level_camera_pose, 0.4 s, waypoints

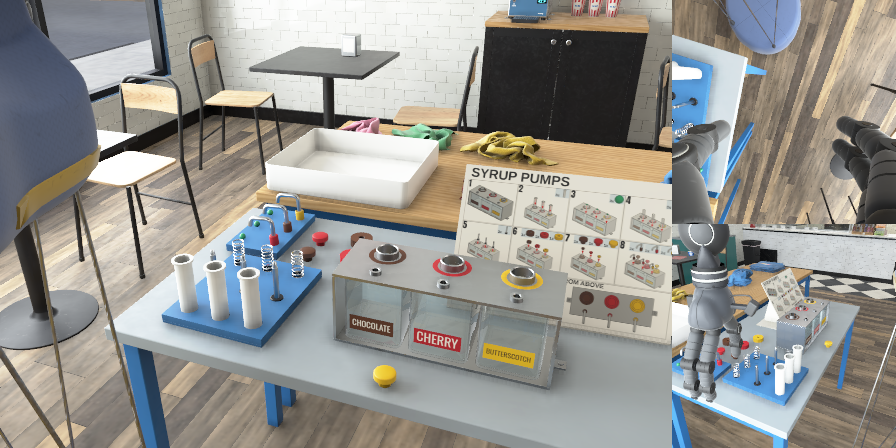R -596 399 1167, -1 100 0, -99 -1 17, 126, tips 0 -76 177, 15 73 178, -15 73 178. Base. Camera 727, -1 44 90, 100 2 0
R351600542499600500401499517126t500500500i500500500m500500500 B500500500

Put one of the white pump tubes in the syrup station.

R374603533499600499400499508098t500511500i500481500m500481500
